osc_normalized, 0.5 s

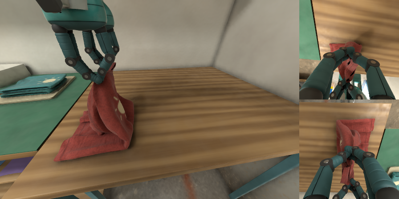R 424 89 173, 0 0 -100, -11 99 0, 0, tips 0 -4 146, 12 -3 145, -12 5 148. L 549 100 173, 0 1 -100, 11 -99 -1, 0, tips 0 6 145, 12 5 143, -12 -7 147. Base. Head -6 34. Camera 196 -9 257, 82 -8 -57, -10 -100 0

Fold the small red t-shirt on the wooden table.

[-0.123, 0.166, -0.178, 0.000, 0.000, 0.000, 0.99, 0.000, 0.000, 0.000, 0.000, 0.000, 0.000, 0.000, 0.000, 0.000, -0.111, 0.170, -0.166, 0.000, 0.000, 0.000, 1.00, 0.000, 0.000, 0.000, 0.000, 0.000, 0.000, 0.000, 0.000, 0.000, 0.000, 0.000, 0.000, 0.000, 0.000]
